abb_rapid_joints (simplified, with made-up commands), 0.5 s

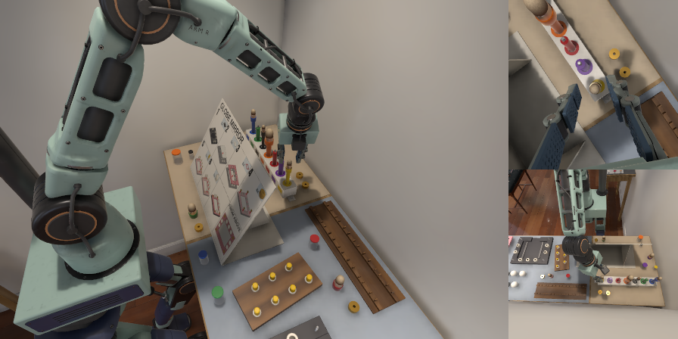R joints -6 29 -2 102 28 43 -85, 553 133 163, 12 32 -94, 94 -34 1, 41. Torso joints 340. Base. Camera 226 -401 714, 26 67 -70, 93 -37 0
MoveAbsJ [-6.2,29.1,-1.7,102.2,28.3,43.2,-85.0], v10, fine, tool0;
g_MoveTo 40.5;
Set_torso [340.4];
Set_base [0.0,0.0,0.0];

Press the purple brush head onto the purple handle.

MoveAbsJ [-14.1,25.0,-2.0,96.4,22.9,50.0,-71.5], v200, fine, tool0;
Set_base [0.0,0.1,0.0];
